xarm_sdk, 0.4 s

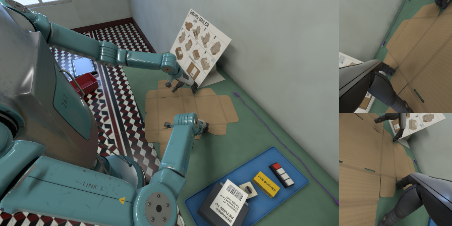R 532 -166 819, 0 -22 -98, 86 51 -12, 96, tips 15 -12 123, 21 106 124, 3 107 125. L 611 130 819, -4 22 -98, -94 33 11, 96, tips 15 12 123, 21 -106 124, 4 -109 125. Base. Camera 293 -442 1467, 22 56 -79, 92 -39 -2
right.set_servo_cartesian([532.4, -166.4, 819.4, -173.3, 10.7, 121.8])
right.set_gripper_position(850)
right.move_thumb(15.0, -12.0, 123.1)
right.move_index(21.0, 106.0, 124.1)
right.move_middle(3.5, 107.3, 125.0)
left.set_servo_cartesian([610.9, 130.1, 819.2, 173.3, 10.9, -110.6])
left.set_gripper_position(850)
left.move_thumb(15.1, 12.0, 123.1)
left.move_index(21.1, -106.3, 124.0)
left.move_middle(3.7, -108.8, 124.8)
base.move(0.0, 0.0, 0.0)

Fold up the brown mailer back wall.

right.set_servo_cartesian([496.8, -173.9, 819.7, -172.7, 10.9, 125.5])
right.move_index(21.2, 105.6, 124.3)
right.move_middle(4.7, 107.5, 125.1)
left.set_servo_cartesian([556.9, 128.4, 819.7, 172.8, 11.1, -107.0])
left.move_index(21.2, -105.6, 124.2)
left.move_middle(4.4, -106.7, 125.9)
base.move(-0.2, -0.2, 0.0)
